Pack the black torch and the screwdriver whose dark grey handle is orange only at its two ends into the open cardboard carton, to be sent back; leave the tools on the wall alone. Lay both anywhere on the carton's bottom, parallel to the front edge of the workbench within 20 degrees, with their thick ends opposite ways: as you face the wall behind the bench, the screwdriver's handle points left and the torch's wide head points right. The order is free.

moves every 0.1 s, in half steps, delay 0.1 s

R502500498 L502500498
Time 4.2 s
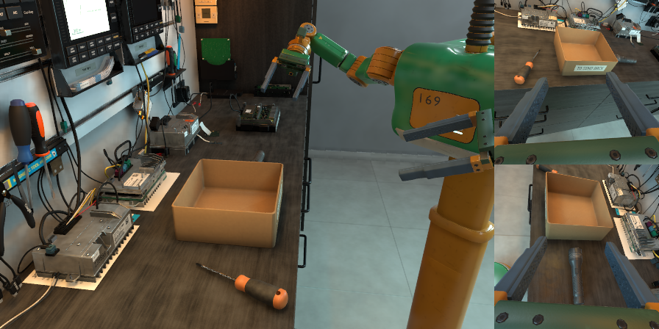C526 R522572507462555426408480533080e585563530 L562565391424543548534464587080e630585365

R502504498 L502506498
R502518500e500518500 L504520498e502520502
R504534500e500536500 L504536500e500536500
R504544498e502546500 L502546500e500546500
R502548498e502546500 L502548498e502546504
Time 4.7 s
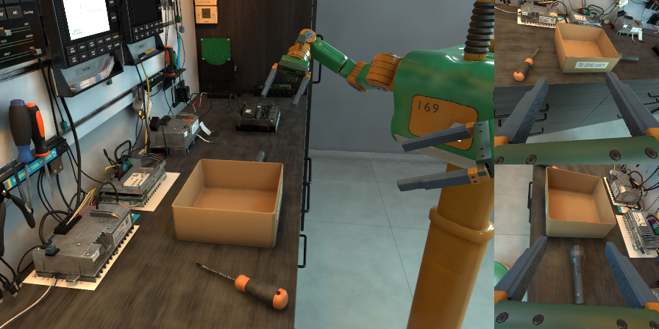C526 R522578507462555426408480533080e585567530 L563571391424543548534464587080e630590365

R502546498e502542500 L502546498e504544504
R502536500e500538500 L502536498e500536498
R502520500e496528502 L504520500e493524490
hold
L502500498
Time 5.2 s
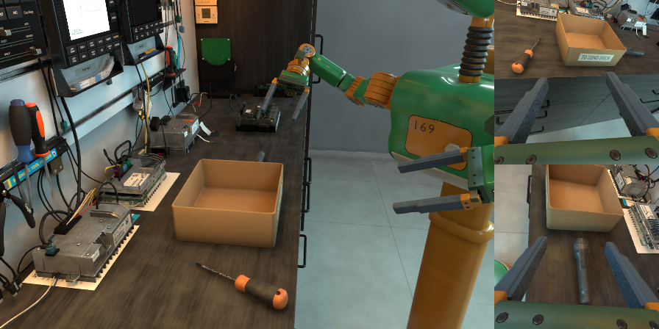C526 R522587507462555426408480533080e585577530 L563580391424543548534464587080e630600365

L502500498
hold
R504500500500500500487
R502494494500502498500
R499486484499506492500
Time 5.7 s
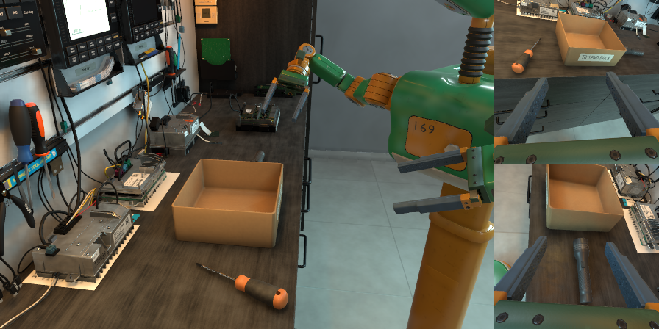C526 R522587507462555426408481533070e585578530 L562580391424543548534464587080e630600364

R498480468499510486500
R494478452498516478500
R491484438498520474500
R490492427496522472500
R488498421496522474500
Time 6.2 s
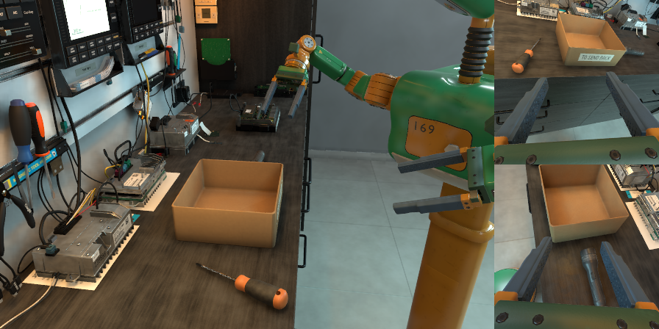C526 R520583495463562431411498546067e585573531 L563580391424543548534464587080e630600364

R488500419496522474500
R490500419496524474500
R492500420496524474500
R492500418496524476500e450474496
R492500418496524476500e435478491
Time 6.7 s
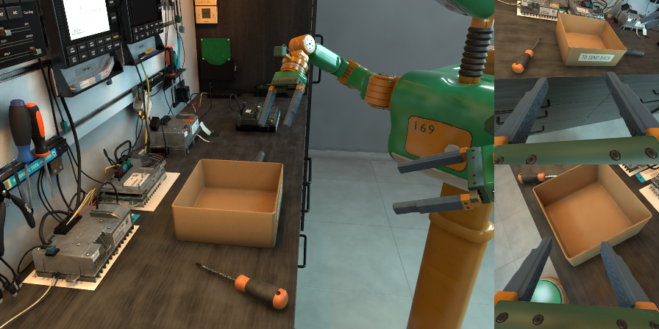C526 R517583473466571438426521564067e578565532 L562580391424543548534464587080e630600364

R492500418496526476500
R492500418496526476500
R492498418496526478500
R492498418496528478500
R494500418496528478500
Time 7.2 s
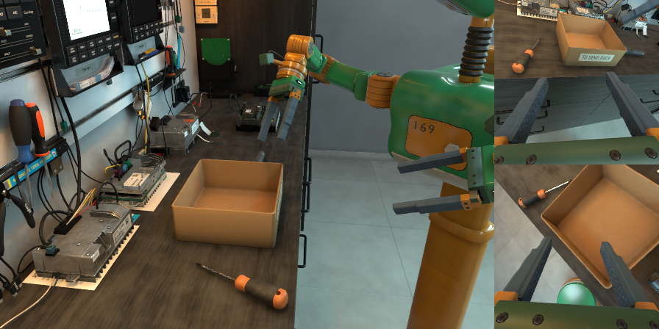C526 R514584451469578445451536579067e557559526 L562580391423543548534464587080e630600365

R494500418496528478500
R494498418498530480500
R496498418498530480500
R496500418498530480500
R496500418499530482500
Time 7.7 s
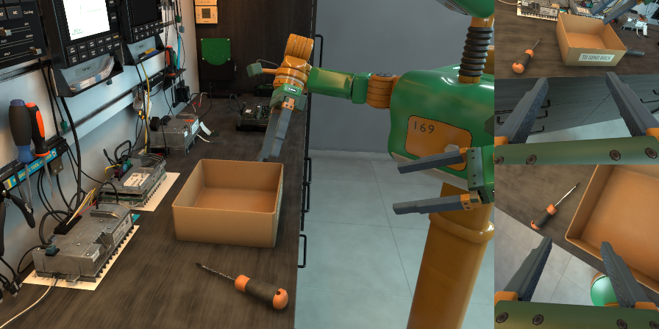C526 R512584431473584452479543588067e534559503 L562580391423543548534464587080e630600365

R496504418499530482500
R496510418499530482500
R496524420501532484500
R496540420501532484500
R496554420499532484500
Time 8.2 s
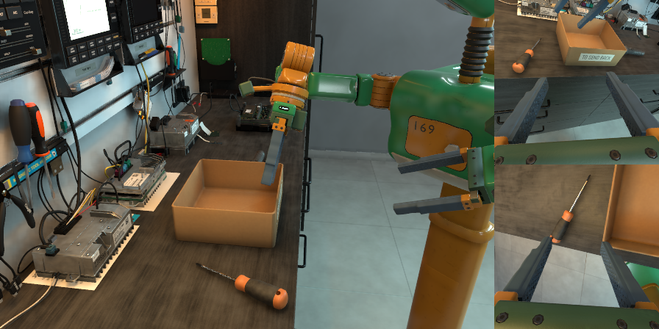C526 R510589406476590462516542589067e528557477 L563580390423543548534464587080e630600365

R496562420499532486500
R496568426501532486500
R497568436501532488500
R498564452501526490500
R500556470500518494500
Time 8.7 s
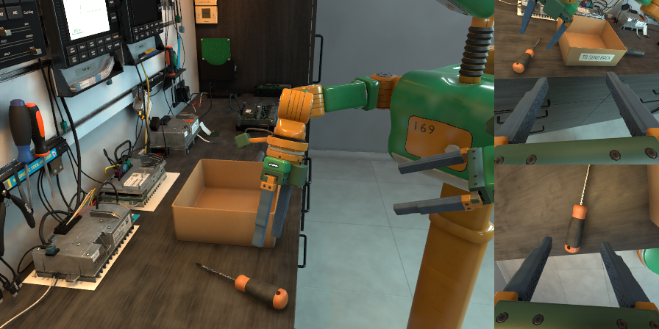C526 R509607386480594471547535581067e534561454 L563580390423543548534464587080e630600365

R499542488500512498500
R498526498
R500514502
hold
hold
